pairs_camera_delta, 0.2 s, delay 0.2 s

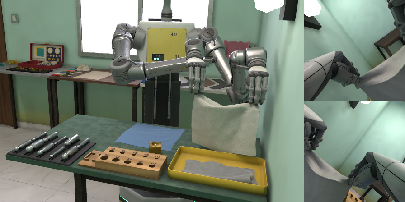R 172 -38 1083, -7 98 -20, -7 -21 -98, 0, tips 16 36 136, 25 51 135, 6 54 137, -11 51 132. L 356 -1 1035, -12 97 -19, 18 21 96, 0, tips 17 -41 136, 25 -54 135, 6 -52 136, -11 -51 131. Base. Camera 1303, 2 -96 -28

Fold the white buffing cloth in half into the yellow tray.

R: position x=-5 y=+4 z=-23 rotation rx=-1.7 ry=+0.0 rz=-0.1 thumb thumb_x=+3 thumb_y=+22 thumb_z=-7 index index_x=-2 index_y=-8 index_z=-3 middle middle_x=+0 middle_y=-8 middle_z=-4 ring ring_x=+0 ring_y=+1 ring_z=+0 | L: position x=-4 y=+4 z=-22 rotation rx=-1.8 ry=-0.6 rz=+0.4 thumb thumb_x=+2 thumb_y=-21 thumb_z=-7 index index_x=-2 index_y=+10 index_z=-4 middle middle_x=-1 middle_y=+6 middle_z=-3 ring ring_x=+0 ring_y=+0 ring_z=+0 | base forward=+0 left=+0 turn_left=+0.0
